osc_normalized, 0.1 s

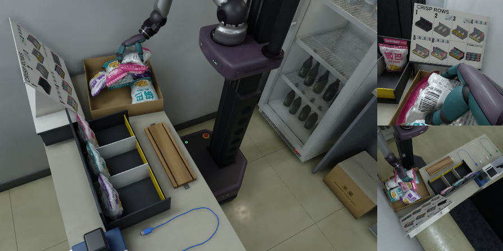R 423 -189 1043, 27 44 -86, 95 -25 18, 70, tips 15 -4 124, 21 82 126, 4 80 125, -13 77 122, -28 78 109. Base. Camera 683 838 1896, -32 -55 -77, -90 42 8

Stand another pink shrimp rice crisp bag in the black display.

[0.000, 0.000, 0.000, 0.000, 0.000, 0.000, -0.38, 0.000, 0.000, 0.000, 0.000, 0.000, 0.000, 0.000, 0.000, 0.000, 0.000, 0.000, 0.000, 0.000, 0.000, 0.000, 0.000, 0.000, 0.000]
